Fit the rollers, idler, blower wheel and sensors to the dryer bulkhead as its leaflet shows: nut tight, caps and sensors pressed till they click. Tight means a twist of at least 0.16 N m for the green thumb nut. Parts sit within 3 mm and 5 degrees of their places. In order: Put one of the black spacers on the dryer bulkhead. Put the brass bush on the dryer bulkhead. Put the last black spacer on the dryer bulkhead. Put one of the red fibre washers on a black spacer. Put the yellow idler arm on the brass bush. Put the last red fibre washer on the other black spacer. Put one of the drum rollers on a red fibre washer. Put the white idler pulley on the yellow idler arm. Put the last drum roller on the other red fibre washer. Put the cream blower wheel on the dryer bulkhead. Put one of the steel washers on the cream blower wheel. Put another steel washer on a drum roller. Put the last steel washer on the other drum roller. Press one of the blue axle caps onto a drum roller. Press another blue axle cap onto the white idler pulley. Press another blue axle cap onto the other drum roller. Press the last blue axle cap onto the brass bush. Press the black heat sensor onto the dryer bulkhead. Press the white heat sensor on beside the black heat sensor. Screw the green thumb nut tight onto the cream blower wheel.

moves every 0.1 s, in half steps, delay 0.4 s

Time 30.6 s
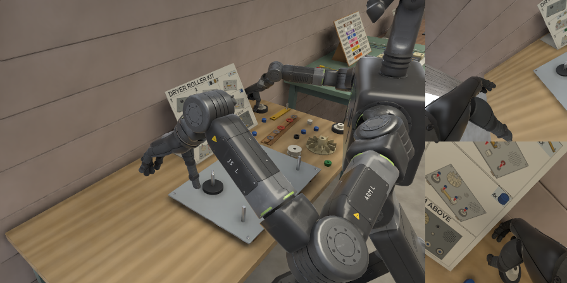C531 R542681624500600500418500557035t515521624i524572625m506572625r490541566l479539559e637633588 L476617407500600500584500445096t515512623i521394624m504394625r487393622l472396602e541608343

R483498532501460501500
R482498531501460501500
R482498531500460500500
R482498531500464500500
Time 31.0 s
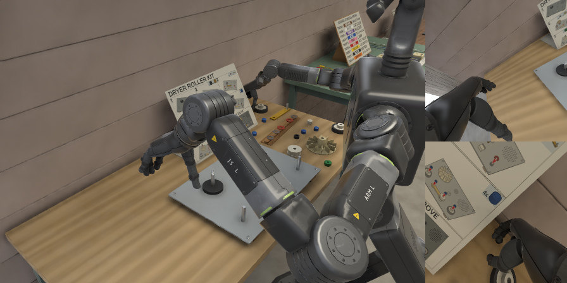C531 R539681629501600499411501545035t515521624i524572625m506572625r490541566l479539559e631634589 L476617407500600500584500445096t515512623i521394624m504394625r487393622l472396602e541608343

R484498529501476501500
R484498524
R491498514
R497496506501500499500
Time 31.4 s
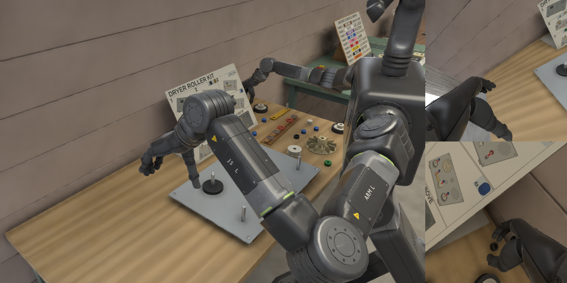C531 R535681636500600499401500517035t515521624i524572625m506572625r490541566l479539559e621634589 L476617407500600500584500445096t515512623i521394624m504394625r487393622l472396602e541608343

hold
hold
hold
hold
